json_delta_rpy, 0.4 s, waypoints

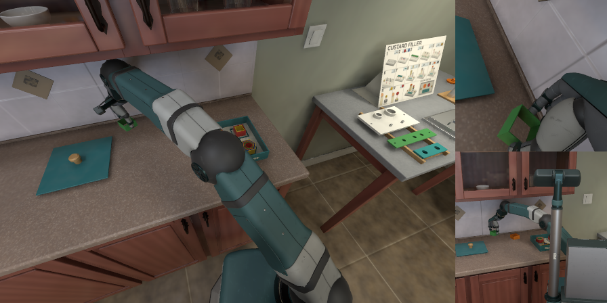R 491 605 990, 4 -2 -100, 55 84 0, 28, tips 15 16 124, 15 73 125, 6 43 72. Base. Head 6 50. Camera 17 182 1426, 64 7 -76, 11 -99 0

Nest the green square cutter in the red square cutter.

{"arm": {"position": {"x": 20.8, "y": -162.9, "z": 1.0}, "rotation": {"roll": -0.2, "pitch": -0.2, "yaw": -10.4}, "grip": 0.25, "thumb": {"thumb_x": -0.4, "thumb_y": 1.9, "thumb_z": -0.2}, "index": {"index_x": -0.6, "index_y": -2.3, "index_z": 0.5}, "middle": {"middle_x": 0.0, "middle_y": 0.0, "middle_z": 0.4}}, "base": {"forward": 0.1, "left": 0.0, "turn_left": 0.0}}
